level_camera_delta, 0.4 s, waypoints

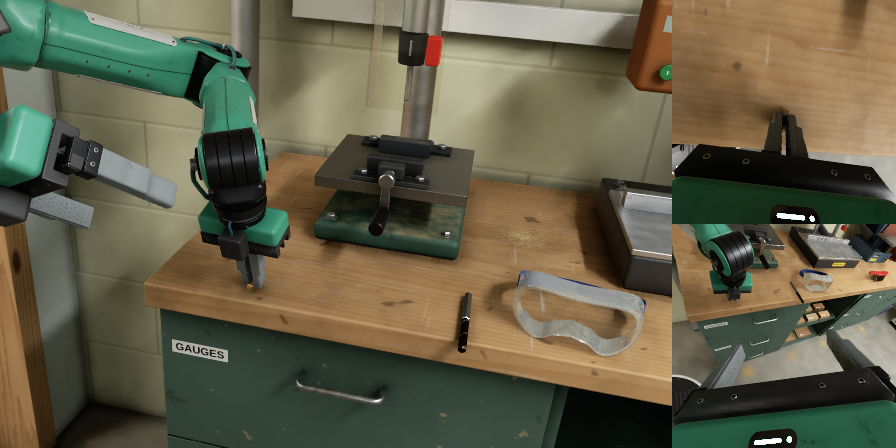R -174 230 522, 65 54 53, 76 -43 -49, 110. L -89 467 832, 10 95 31, 95 0 -32, 6. Camera 484, 3 41 91, 100 -6 0

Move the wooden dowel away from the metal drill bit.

R500500500500500500500 L500503500499500500521
